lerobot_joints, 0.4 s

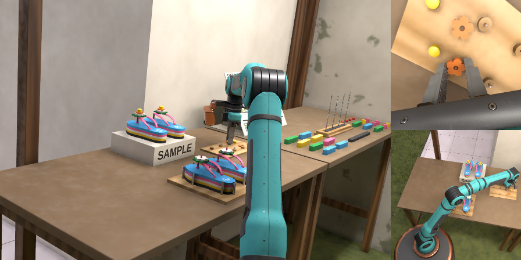R joints 31 30 73 0 77 -95, 819 -452 28, 0 0 -100, -90 44 0, 25. Camera -636 732 526, 80 -55 -25, -54 -83 11
{"j1.pos": 30.9, "j2.pos": 29.7, "j3.pos": 73.1, "j4.pos": 0.4, "j5.pos": 76.9, "j6.pos": -95.0, "grip.pos": 23}

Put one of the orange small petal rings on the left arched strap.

{"j1.pos": 30.8, "j2.pos": 28.7, "j3.pos": 72.7, "j4.pos": 0.4, "j5.pos": 78.3, "j6.pos": -94.9, "grip.pos": 1}
